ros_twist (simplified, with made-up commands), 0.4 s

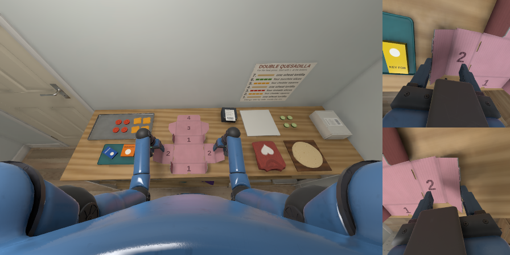R 460 -200 71, 0 16 -99, 1 -99 -16, 66. L 454 233 71, 0 -15 -99, 1 -99 15, 66. Base. Head 0 57. Camera 99 0 909, 54 0 -84, 0 -100 0

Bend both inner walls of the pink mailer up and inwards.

right_twist: {linear: {x: 0.001, y: -0.080, z: -0.064}, angular: {x: -0.07, y: 0.01, z: 0.00}}
right_gripper: {position: 0.076}
left_twist: {linear: {x: -0.001, y: 0.080, z: -0.063}, angular: {x: 0.06, y: -0.01, z: -0.01}}
left_gripper: {position: 0.076}
cmd_vel: {linear: {x: 0.000, y: 0.000}, angular: {z: 0.000}}
head: {pan: 0.00, tilt: 0.00}
